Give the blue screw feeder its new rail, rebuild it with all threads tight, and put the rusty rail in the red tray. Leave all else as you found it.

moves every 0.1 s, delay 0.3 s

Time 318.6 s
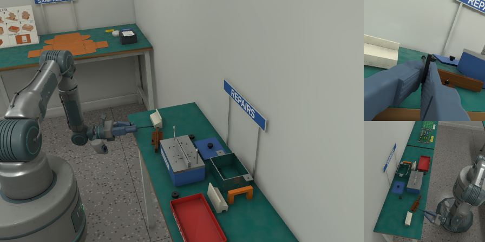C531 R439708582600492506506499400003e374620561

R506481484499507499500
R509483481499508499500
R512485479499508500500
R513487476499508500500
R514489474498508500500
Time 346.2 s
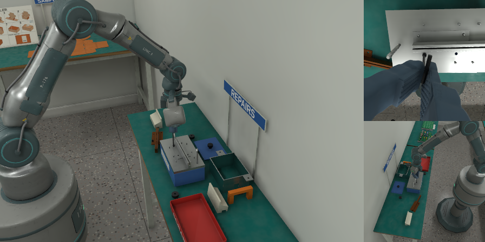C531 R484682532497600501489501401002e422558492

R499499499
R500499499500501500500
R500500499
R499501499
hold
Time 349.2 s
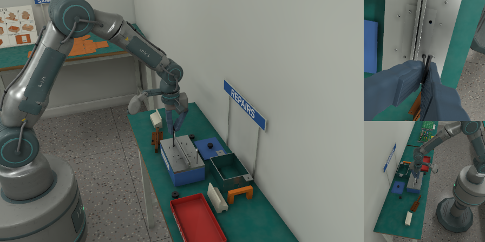C531 R483683532500600504402501479002e421557492

R498499499500554500500
R498499499500555500500
R499499499500554500500
R499499500500554500500
R499499500500555500500
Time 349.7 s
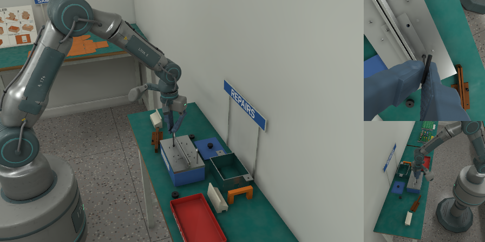C531 R483683533503600502420501560002e420557492

R499499499500555499500
R499499499500554499500
R499499499500554499500
R500499499500554500500
R500499499500554500500
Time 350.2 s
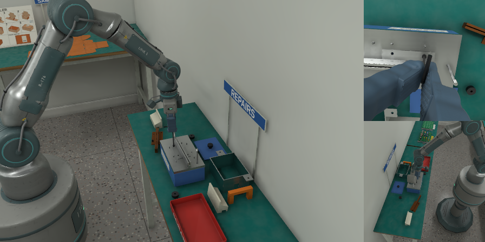C531 R483683533503600499511501599003e419557493

R500499499499555500500
R500499499499555499500
R500499499499554499500
R500499498499554499500
R500499498499554500500
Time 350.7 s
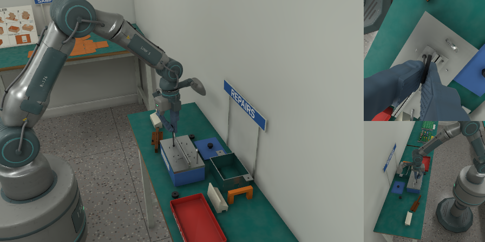C531 R484683533500600497591501541003e421559494

R499499498500554500500
R499499498499555500500
R499499498499542500500
R499499499499520500500
hold
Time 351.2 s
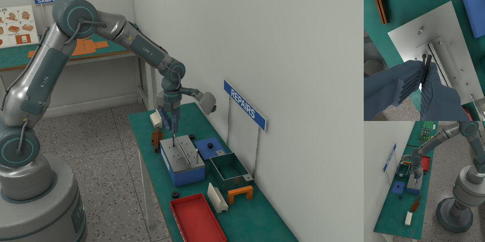C531 R484683533498600498581501442003e422559494

hold
hold
R499499499502497499500
R500498499503495498500
R500498499503496498500
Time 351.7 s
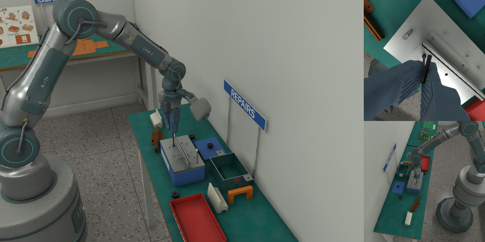C531 R484683533498600497570500429003e422559494

hold
R500497500
R500495500500499500500
R500494500501492499500
R499495500501481499500
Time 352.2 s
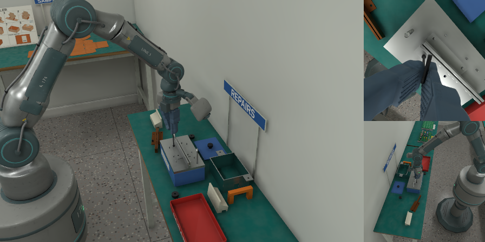C531 R484683533499600500574501432003e421558493

R498497499500464500500
R498497500500450500500
R498498500501443500500
R497497499501442500500
R498497498501442500500
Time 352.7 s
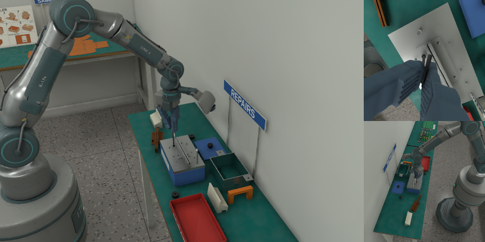C531 R484681533500600500597500478003e421558493

R498497498500442500500
R498498498500442501500
R498497498500442501500
R498497498501442501500
R498497498501441501500
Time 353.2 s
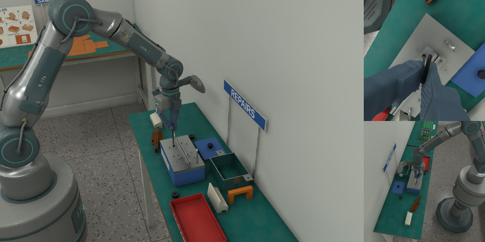C531 R483681533500600499563501577003e420557493

R499498497501441500500
R500498497500442500500
R500497497500442500500
R499497498500441501500
R499497498500441501500
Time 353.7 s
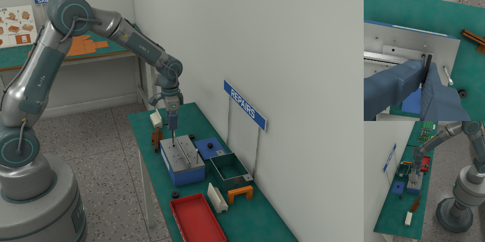C531 R483680533500600500458500591003e419557492

R500497498500441500500
R501497498500442500500
R501497498500442500500
R501498499500441500500
R500497500500441500500
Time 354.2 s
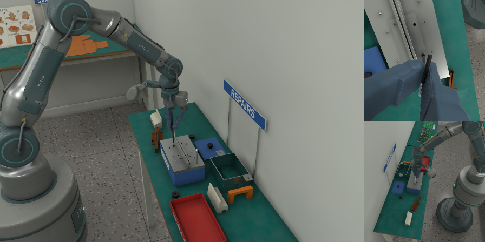C531 R483679532500600500400500502003e419556492

R500497500500441500500
R500497500500444499500
R498498500500455499500
R496498500500469500500
R497499500500484500500
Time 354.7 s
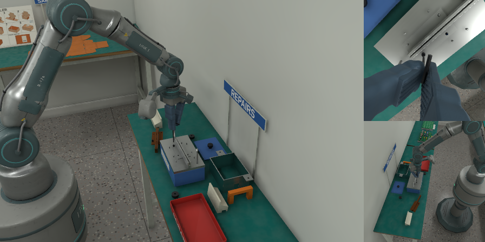C531 R484678532500600500453500412003e419557492

R498499499
hold
R499498498501500500500
hold
hold
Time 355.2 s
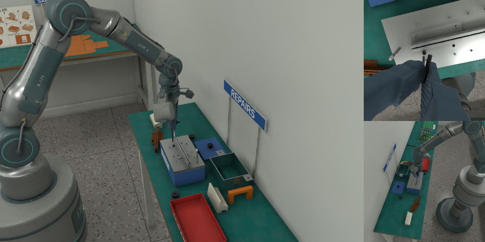C531 R483678533501600500481500402003e418556492

R501503499500499501500
R503507499
R503508499500500501500
R500505499
hold
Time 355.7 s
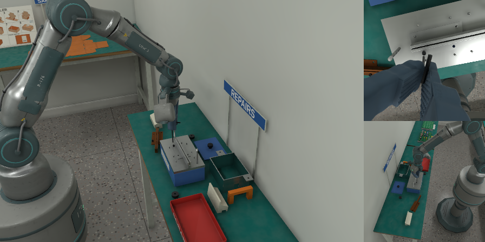C531 R484681533499600500482500402003e420557492

R499499499
hold
R499499499
hold
hold
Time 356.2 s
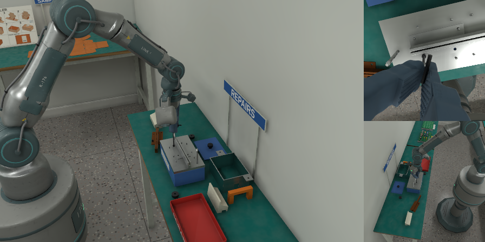C531 R484682533499600500482500402003e421558493

R499499499501500500500
hold
R500500499
hold
R499500499
R499501499
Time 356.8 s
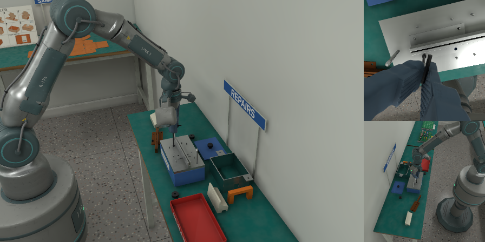C531 R484682533499600501482501402003e421558492

hold
hold
R499499499
R499498498
R499497498
hold
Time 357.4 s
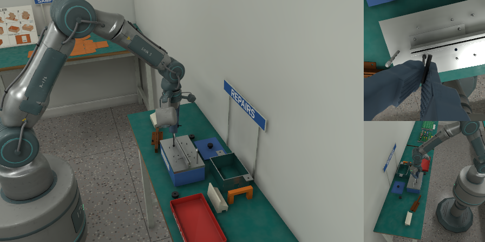C531 R484682533499600501482501402003e421558493

hold
R499499499
R499500499
R499500499
R499500499
R499501499
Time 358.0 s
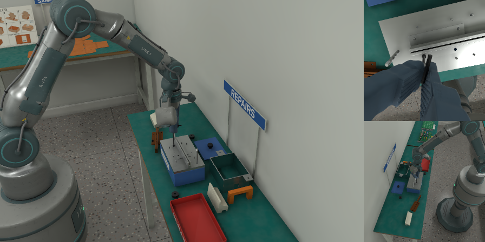C531 R484682532499600501482501402003e421558492

hold
hold
hold
R499499499500525500500
R499499498500549500500
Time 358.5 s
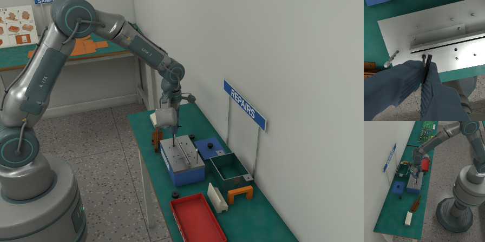C531 R484683532499600501482501402003e422558493

R498499498500557500500
R498499499500558500500
R498499499500558500500
R498499499501558500500
R499499499501558500500
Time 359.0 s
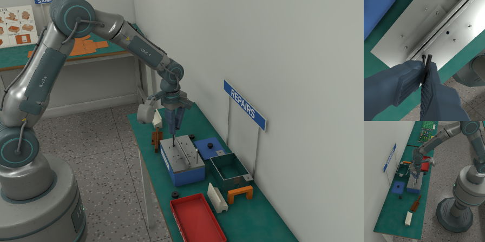C531 R484683532500600501411501455003e421558492

R499499499501558500500
R499499500500558500500
R499499500500558500500
R499499500500558500500
R499499500501558499500
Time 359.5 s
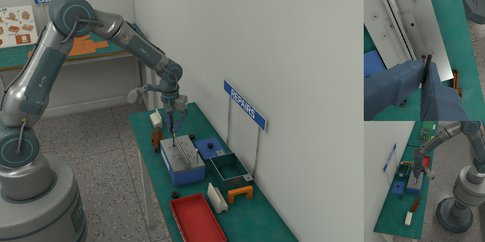C531 R483683532501600500414500550003e420558493

R499499500500558499500
R499499500500559499500
R500499500500558499500
R500499499500557499500
R500499499500558499500
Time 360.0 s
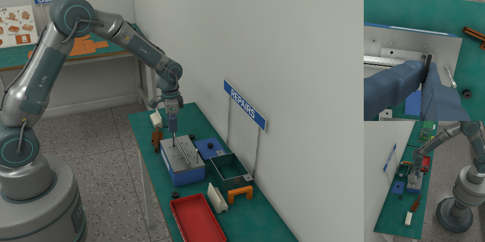C531 R483683533500600499507501600002e421558493

R500499499500558499500
R500499499500558499500
R500499499500558500500
R500499499500558500500
R500499499500558500500
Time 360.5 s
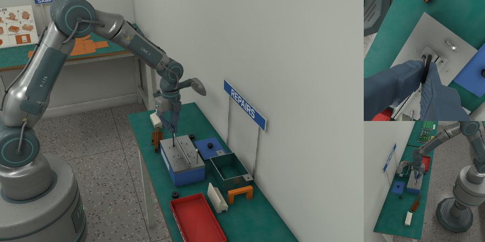C531 R484683533500600499596500528002e421558494

R500499498500558500500
R500499498500554500500
R500499499500534500500
hold
R499499500500501500500
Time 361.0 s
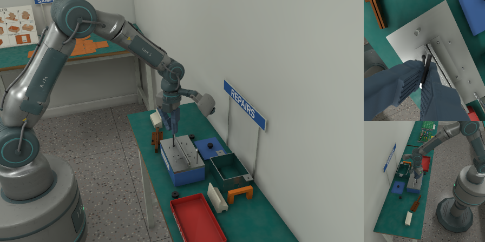C531 R484683533499600500573501432002e422559493

R499499499500500500500
hold
hold
R499497499500497500500
R499495499500494500500
R499495499500488500500
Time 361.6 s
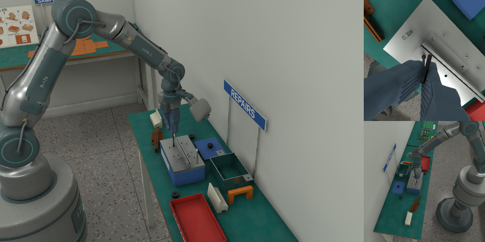C531 R484683533499600500570501429002e422559493

R499496499500480500500
R499497500500465500500
R498498500501450500500
R498499499501443500500
R498499499501442500500
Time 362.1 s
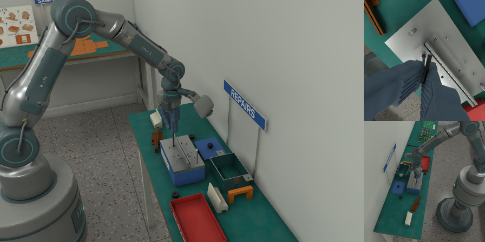C531 R484682533499600499586500450002e421558493

R498498499501442500500
R498498499501442500500
R498498498501442500500
R499499498501441500500
R499499498500441500500
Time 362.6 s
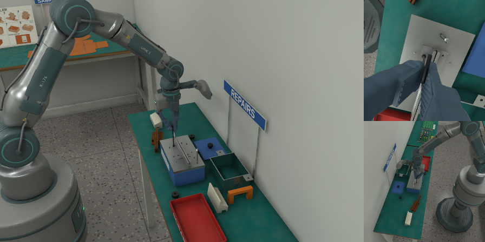C531 R483682533500600499585501552002e420558493

R499499498500442500500
R498498498500442500500
R499498497500441501500
R499499497500441501500
R500499498500442500500
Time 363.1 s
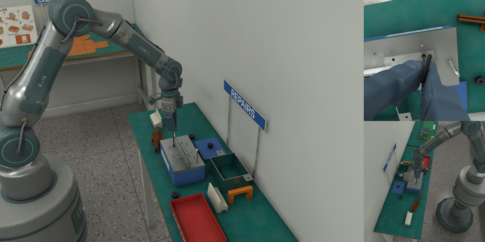C531 R483682533501600500490500600002e419557493

R500499498500442500500
R500498498500441500500
R500499499500441500500
R500499499500441500500
R500499499500442500500
